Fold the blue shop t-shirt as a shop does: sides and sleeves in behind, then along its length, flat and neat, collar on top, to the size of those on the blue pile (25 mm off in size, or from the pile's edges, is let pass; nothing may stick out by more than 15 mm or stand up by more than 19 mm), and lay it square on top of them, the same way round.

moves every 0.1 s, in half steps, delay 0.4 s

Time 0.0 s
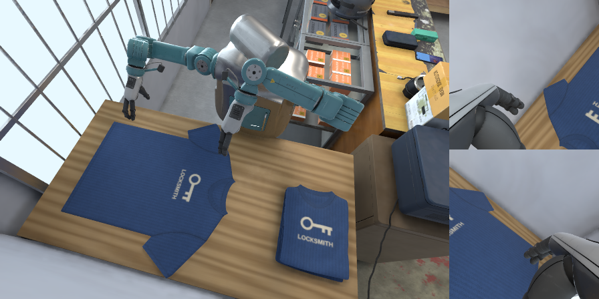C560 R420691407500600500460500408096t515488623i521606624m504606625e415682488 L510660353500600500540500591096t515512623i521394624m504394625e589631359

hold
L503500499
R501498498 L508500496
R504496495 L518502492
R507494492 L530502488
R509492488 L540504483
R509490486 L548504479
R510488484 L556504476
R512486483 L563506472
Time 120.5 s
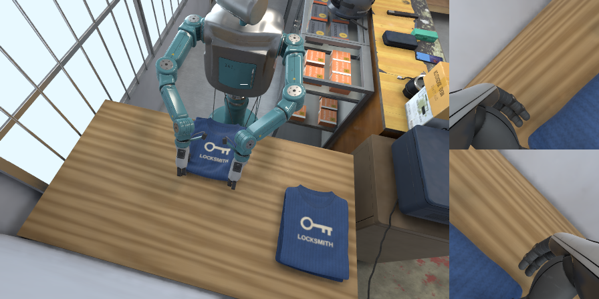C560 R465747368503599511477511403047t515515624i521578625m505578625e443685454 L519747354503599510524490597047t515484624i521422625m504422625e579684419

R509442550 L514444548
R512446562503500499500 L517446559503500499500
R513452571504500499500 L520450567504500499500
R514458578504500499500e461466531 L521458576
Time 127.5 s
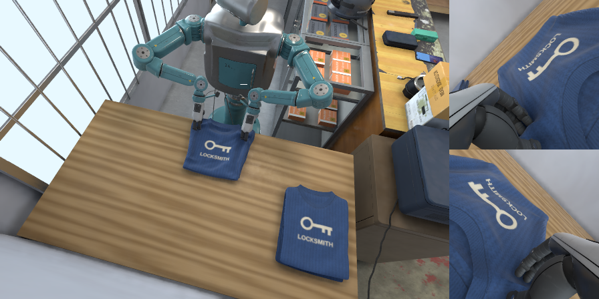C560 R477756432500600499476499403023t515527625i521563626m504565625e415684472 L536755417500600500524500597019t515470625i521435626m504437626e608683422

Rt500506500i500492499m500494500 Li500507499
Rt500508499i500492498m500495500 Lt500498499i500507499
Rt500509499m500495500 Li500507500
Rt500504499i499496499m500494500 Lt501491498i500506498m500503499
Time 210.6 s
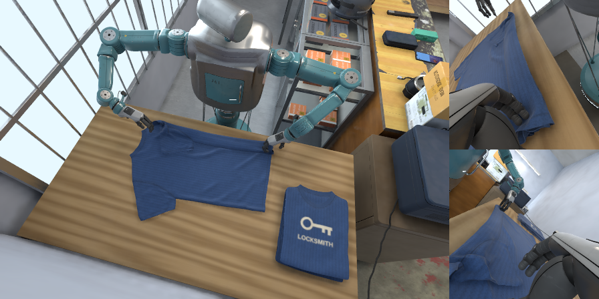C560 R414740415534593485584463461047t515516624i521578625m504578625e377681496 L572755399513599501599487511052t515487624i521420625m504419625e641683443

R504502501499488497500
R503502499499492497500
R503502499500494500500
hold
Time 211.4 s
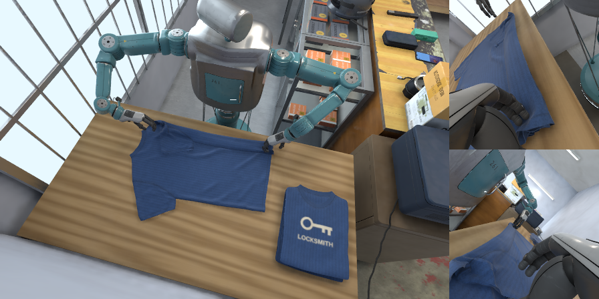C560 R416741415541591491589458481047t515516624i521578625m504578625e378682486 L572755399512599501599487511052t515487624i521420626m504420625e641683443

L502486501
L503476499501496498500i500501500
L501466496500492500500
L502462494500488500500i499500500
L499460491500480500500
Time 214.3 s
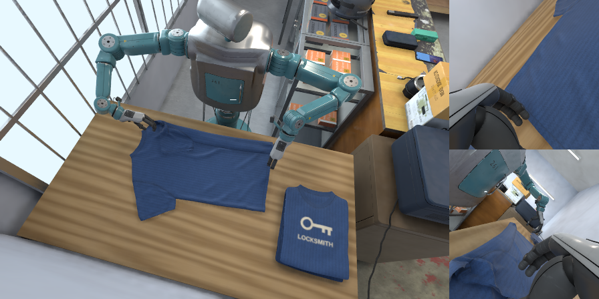C560 R416741415541591491589458481047t515516624i521578625m504578625e378682486 L565739375504599509540490591052t515487624i521420626m504420625e636679430

B484500500
B469500500
B459500500
B460500501
B472500501
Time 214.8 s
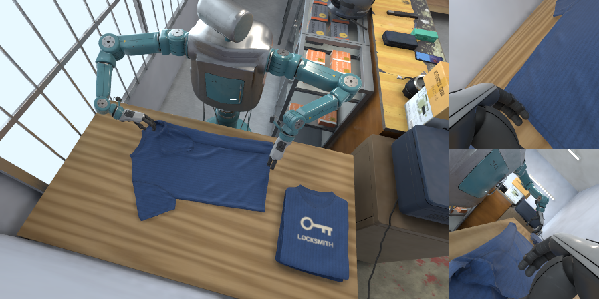C560 R416741416541591491589458481047t515516624i521578625m504578625e378682486 L565740375504599509540490591052t515487624i521420626m504420625e636679430

B489500500
hold
hold
hold
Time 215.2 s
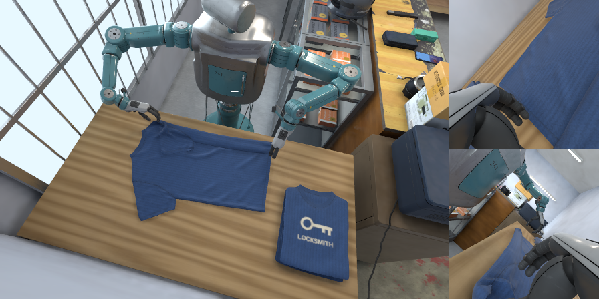C560 R420740431541591491589458481047t515516624i521578625m504578625e382682501 L569739391504600509540490591052t515487624i521420626m504420625e640679445

hold
hold
hold
R501500496499500502500 L500502500500498500500
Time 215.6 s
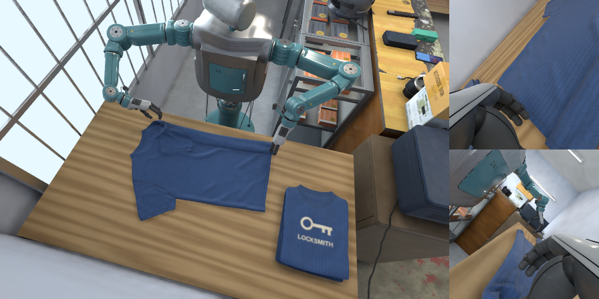C560 R421741433541591491589458481047t515516624i521578625m504578625e382682504 L570740393504599509540490591052t515487624i521420626m504420625e640679448

R505498491501498504500 L499504502
R509498482502496507500 L497506501497496501500
R511498476501494509500e504504476 L496510501497492501500
R514500469502492513500 L496514501497490501500
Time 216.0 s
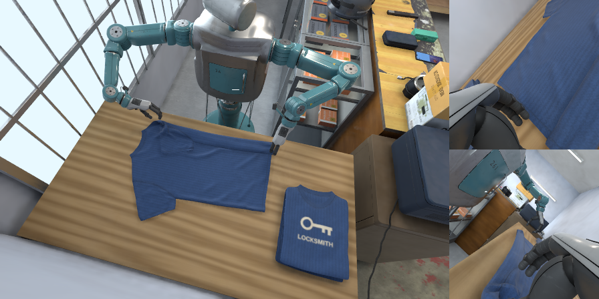C560 R421741433541591491589458481047t515516624i521578625m504578625e382682504 L570739393504599509540490591052t515487624i521420626m504420625e640679448

R517502466503492516500 L496516501496488501500
R520502463502492518500 L496518501496486501500
R520506463502490518500 L495520502496486501500
R519514466501490520500 L495522502496486501500
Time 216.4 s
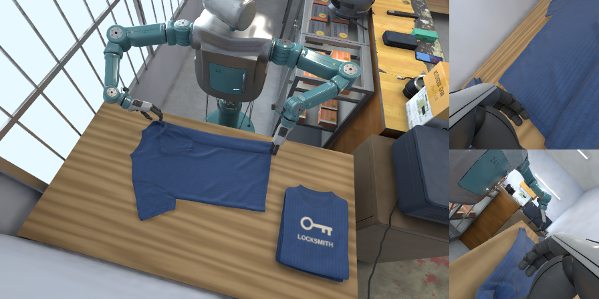C560 R422740430537593493591463484047t515516624i521578625m504578625e383682500 L569741393503600508537491593052t515487624i521420626m504420625e640679448

R515520469501490520500 L495524502495486502500
R515526476502490518500 L495528502497488503500
R512534483501490515500 L497528501497492501500
R510538489502492513500e515500469 L498528499498494499500
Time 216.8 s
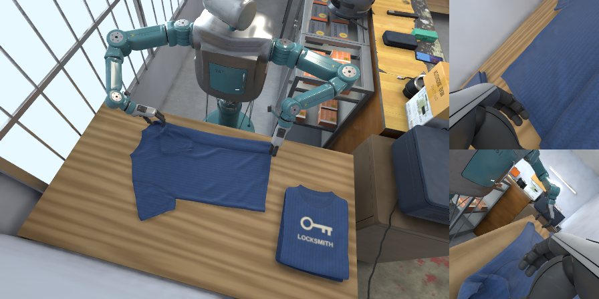C560 R426742422525597497596475489047t515516624i521578625m504578625e386681490 L568745394502600506528494596052t515487624i521420626m504420625e639680446

R507538492500494511500e513500475 L499526502498494499500
R506534496498494510500 L499522502
R504532499499494508500 L500520500500496500500
R502524501 L500514500
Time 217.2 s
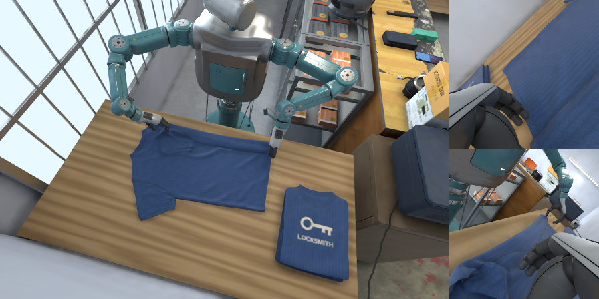C560 R428747417512599500599488497047t515516624i521578625m504578625e389681481 L567750394500600503520497598052t515487624i521420626m504420625e638682444

R502516501501498503500 L500510500
hold
R500502500499500502500
hold
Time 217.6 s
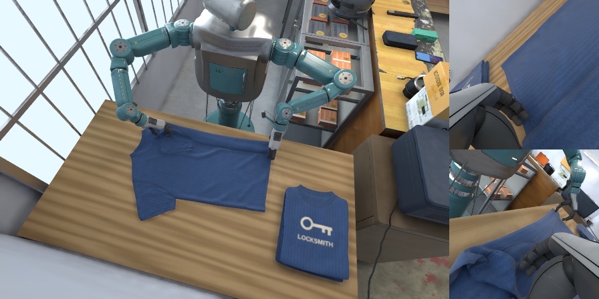C560 R430755416505600500600495501047t515516624i521578625m504578625e392682476 L567755394500600502516498599052t515487624i521420626m504420625e636683442

hold
R503500499t500503500i500498500m500497500 L501502503t500497500i500503500m500503500
R504500499t500505500i500495500m500495500 L501502504t500495500i500505500m500505500
R506500500m500495500 L500500506t500495500i500505500
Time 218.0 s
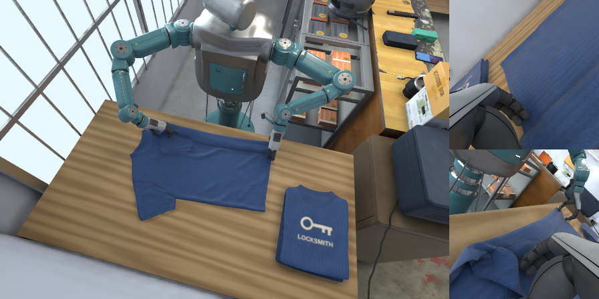C560 R430757416503600500600497502047t515516624i521578625m504578625e392682476 L567756394500600503516497599052t515487624i521420626m504420625e636684441

R506502500t500504500i500495500m500495500 L502500507t500496500i500505500m500505500
R507502498t500504500i500495500m500495500 L502500507t500496500i500506500m500505500
R506500500m500495500 Lt500496500i500506500m500505500
R506500500t500504500i500495500m500495500 L501502504t500496500i500506500m500505500
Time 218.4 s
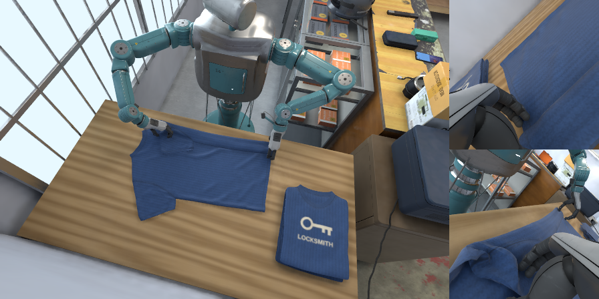C560 R430757416503600500600497502041t515519624i521575625m504574625e392682476 L567756395500600502516497599045t515484624i521423626m504424625e636684442

R506502500t500504500i500496500m500495500 L502502507t500496500i500506500m500505500
R506502500t500504500i500495500m500495500 L502500507t500496500i500506500m500505500
R506500500t500504500i500495500m500495500 L500500506t500496500i500506500m500505500
R506502500t500504500i500495500m500495500 L500502506t500496500i500506500m500505500
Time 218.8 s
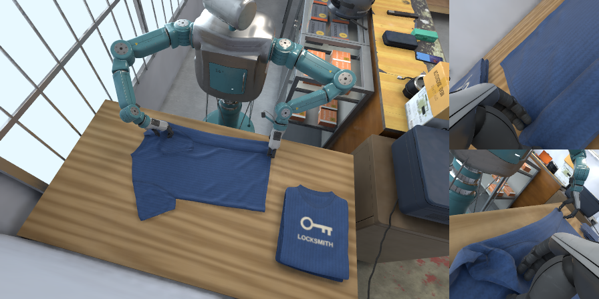C560 R432757416503600500600497502031t515523624i521569625m504569625e392682475 L567756396500600502516498599034t515479624i521430626m504429625e637684442

R506502500t500505500i500495500m500495500 L502502507t500496500i500506500m500505500
R506502500t500505500i500495500m500495500 L502500507t500496500i500507500m500505500
R506502500t500505500i500495500m500495500 L501500504t500496500i500507499m500505500
R506502500t500505500i500495500m500495500 L501502504t500496500i500507499m500505500
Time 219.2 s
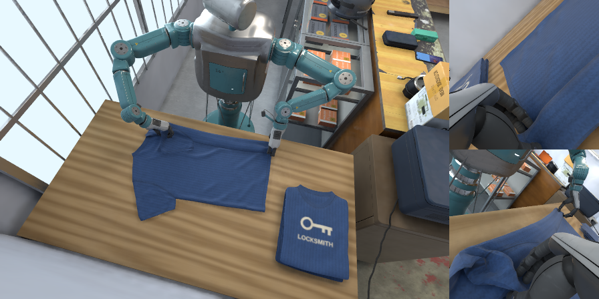C560 R433757416503600500600497502022t516527624i521563625m504563625e392682475 L567756397500600502516498599022t515474624i521438626m504436625e637684443

R506502500t500506500i500494500m500495500 L500502506t500495500i500506499m500505500
Rt500506500i500494500m500494500 L502500507t500495500i500505500m500505500
Rt500507499i500493499m500494499 L502500505t500494500i500506499m500506500
Rt500507499i500493498m500494499 L501502503t500493499m500506499
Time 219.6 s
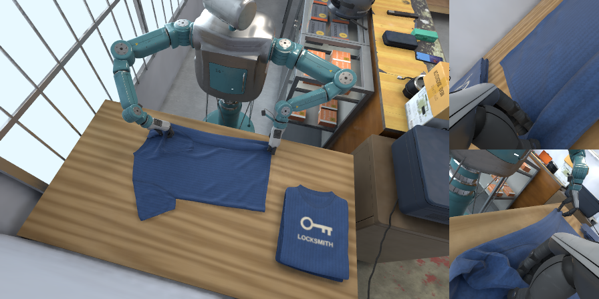C560 R435757416503600500600497502012t515531625i521558626m504557626e392682475 L568756399500600502516498599011t515470624i521445626m504442625e638684444

Rt500504499i500496499m500498499 Lt500496499m500507499
Rt501519494i499488496m501494497 Lt501489497i499507498m500504498
Rt504533485i498479490m501489494 Lt502474491i498516493m501509495
Rt506542478i497473485m501485492 Lt504461482i497525487m501512492
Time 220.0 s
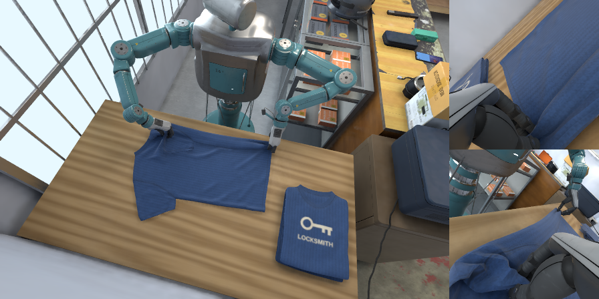C560 R435757416503600500600497502003t515534625i521553626m504552626e393682475 L568756400500600502516498599004t515467625i521449626m504447626e638684445

Rt506542477i497473485m501485491 L500502500t505457478i497528485m501514492
R498498499 L500498500m502514492
R497490501501500498500 L502492501i496528484
R497482501t506541478 L501484503503500499500
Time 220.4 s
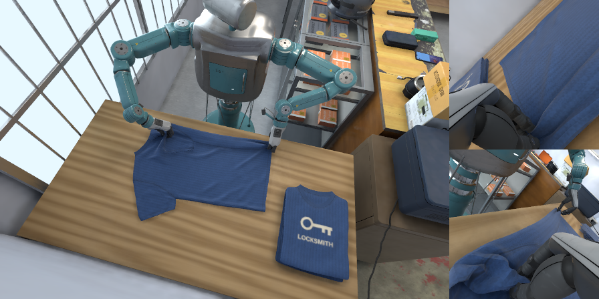C560 R435757416503600500600497502001t515535625i521551626m504552626e393682475 L568756400500600502516498599002t515467625i521450626m504449626e638684445

R497474501499500496500m502485492 L501476504504500499500m501514492
R497472501e496486505 L501472504504500499500
R497474501e497486503 L501474504504500499500t505457478
R498478499501500498500e499488504 L501480503m503514492
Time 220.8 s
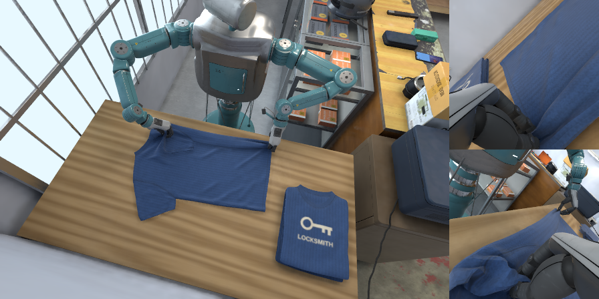C560 R435755416504600500600496502000t515536625i521550626m503551626e392682475 L568755400500600503516497599001t516466625i521450625m505449626e639684445

R498484499 L501486503
R498492499501500498500 L501492503
hold
R500500500
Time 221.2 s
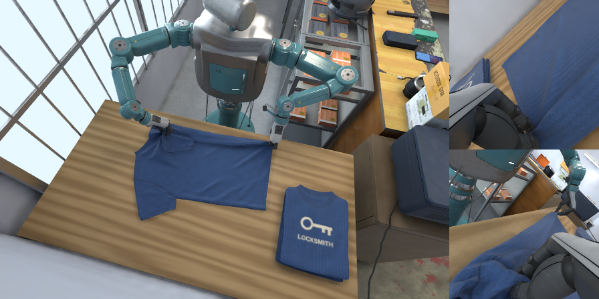C560 R435750417506600500600494502000t515536625i521550626m503550626e391679476 L568750401501600506516494599001t516466625i522450626m502450625e639683446

hold
hold
hold
hold
